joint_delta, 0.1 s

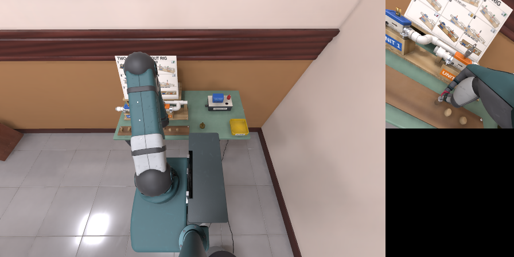R joints 82 52 126 -37 17, 151 -455 84, 18 -2 -98, -9 -100 0, 0, tips 15 38 124, 17 53 125, 6 44 66. Torso joints 775. Base. Head -90 58. Camera -60 103 913, 0 -53 -85, -100 0 0

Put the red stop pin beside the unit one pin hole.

R474439536492429500t502509497i502490496m500500498 B500500500
